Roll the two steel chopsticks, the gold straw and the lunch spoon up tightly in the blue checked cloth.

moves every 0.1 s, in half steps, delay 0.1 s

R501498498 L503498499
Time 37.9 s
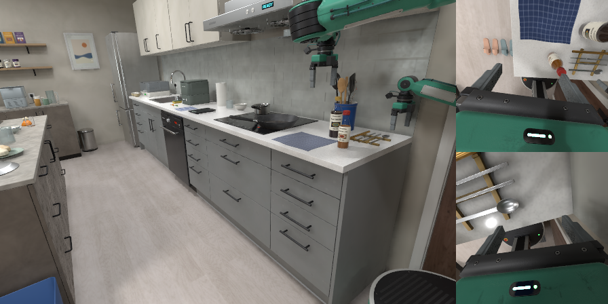C520 R717590554500600499589500546110e776555485 L608531530500600500589500546110e563475448

L503498499500472500500
L501498498500430500500
L501498498500406500500
L502498497500398500500
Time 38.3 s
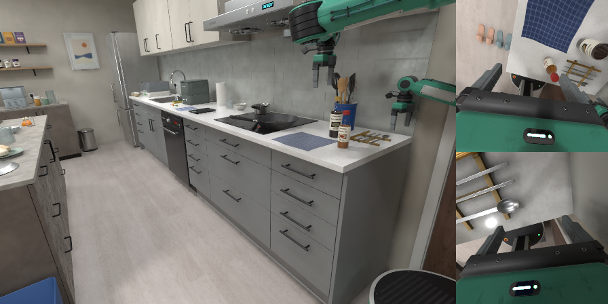C520 R717590554500600499589500546110e776555485 L608531530500600500568500573110e563476448

L504498498500396500500
L504498498500398500500
L503498499500398500500
R503500499 L503498499500396500500
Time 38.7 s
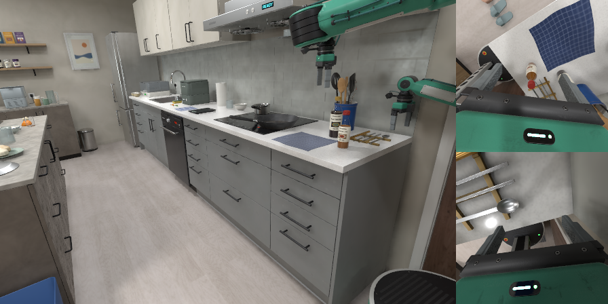C520 R717590554500600499589500545110e776555485 L608531530501600500487500599110e564480448

L501498498500422500500
L501498498502466501500
hold
hold
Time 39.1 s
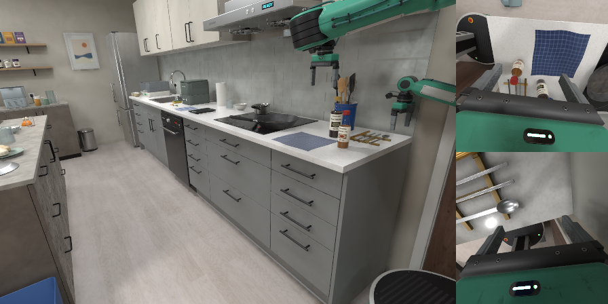C520 R717590554500600499589500545110e776555485 L608531530500600501454500589110e564481447

L504498498
hold
L504498498
L505496496
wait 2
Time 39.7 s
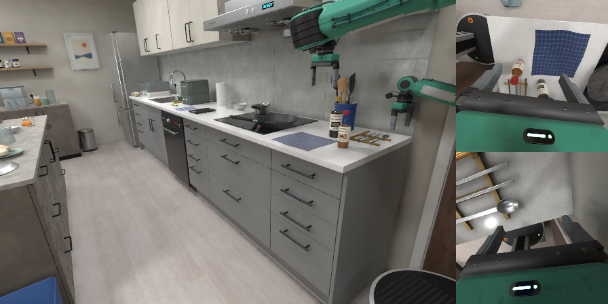C520 R717590554500600499589500545110e776555485 L608531530500600500454500589110e564481447

hold
L503498499 B500501500
B499503500
B497507500
B496511500
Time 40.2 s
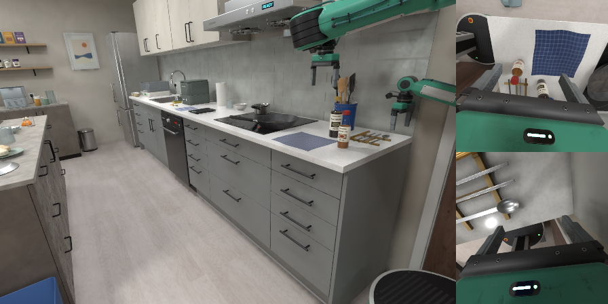C520 R717590554500600499589500545110e775555484 L608531529500600500454500589110e563481446

L500498493500500500500 B494515500
L499498494 B493519500
B492523500
B490527500
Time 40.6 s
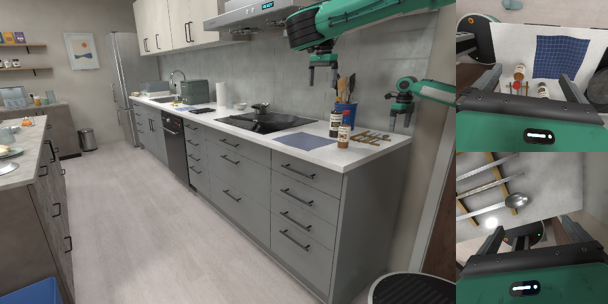C520 R713590549500600499589500546110e771555479 L604531524500600500454500589110e559481442

B489529500
B488533500
B486537500
B485540500
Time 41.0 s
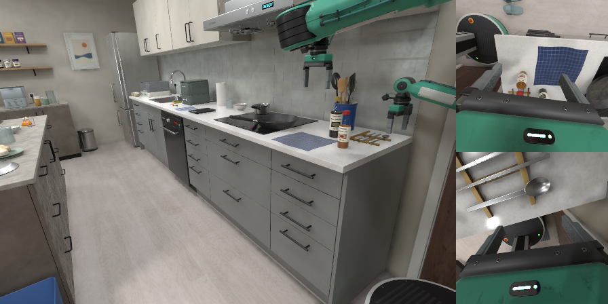C520 R702590537500600499589500546110e759555466 L593531513500600500454500589110e547481429

B484543500
B483546500
B482549500
B481551500
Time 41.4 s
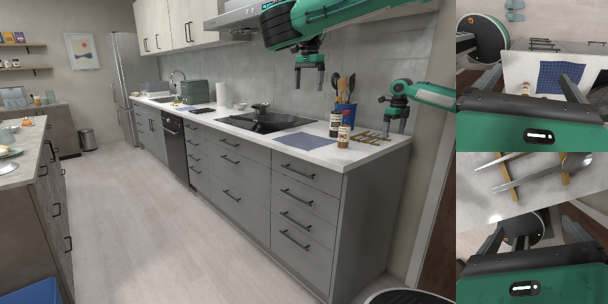C520 R688590522500600499589500545110e745555450 L579531498500600500454500589110e533481413

B480554500
B479557500
B478559500
B478561500
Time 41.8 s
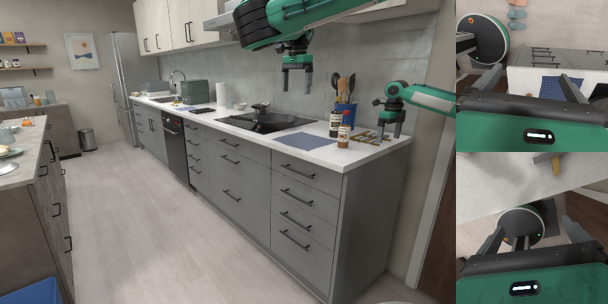C520 R671590503500600499589500545110e727555431 L561531479500600500454500589110e515481394

B477563500
B476565500
B475566500
B475567500
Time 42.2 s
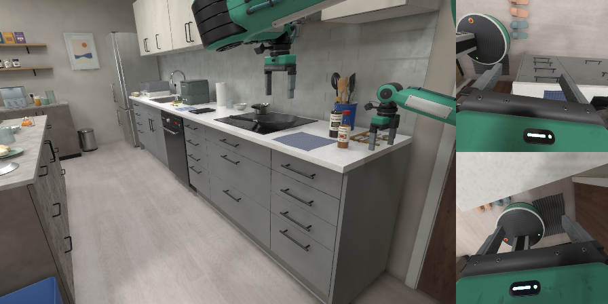C520 R650590481500600499589500545110e706555409 L541531457500600500454500589110e495481372

B475569500
B475570500
B474569500
B473571500
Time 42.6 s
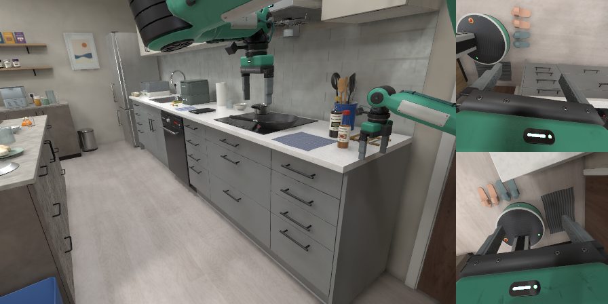C520 R628590458500600499589500545110e684555385 L519531433500600500454500589110e473481348

B474571500
B474570500
B473571500
B474571500
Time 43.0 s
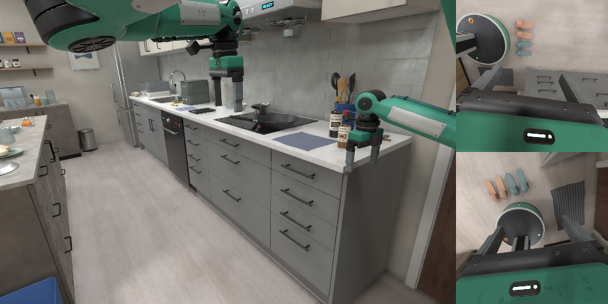C520 R606590433500600499589500545110e662555361 L497531409500600500454500589110e450481323

B475569500
B475569500
B474569500
B475566500
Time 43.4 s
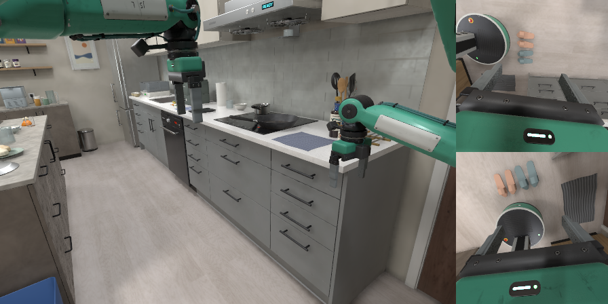C520 R587590412500600499589500545110e645555343 L477531388500600500454500589110e433481306

B476565500
B477564500
B477562500
B478559500
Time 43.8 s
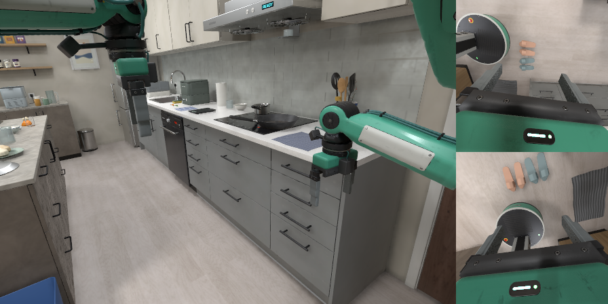C520 R566590390500600499589500545110e624555320 L457531365500600500454500589110e412481283

B478559500
B479556500
B480553500
B482550500
